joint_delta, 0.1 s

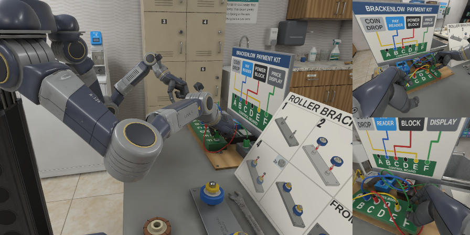R joints 31 62 -83 79 50 -42 63, 609 -2 71, 1 57 -82, 100 -1 1, 6, tips 14 32 124, 16 60 126, 7 45 63, -10 43 56, -22 42 51. L joints 39 31 -25 103 51 -92 14, 503 183 143, -5 -57 -82, -100 8 0, 19, tips 16 -23 124, 15 -71 125, 7 -44 74, -10 -41 66, -21 -39 60. Torso joints 566. Base. Camera 305 -746 426, 18 92 -35, 98 -19 0

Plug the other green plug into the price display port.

R497498499499491496506494t502516495i503484494m500500500r500500500l501500501 L500500500499500500500499t501500500i500500500m500500500r500500500l500500499 B500500500
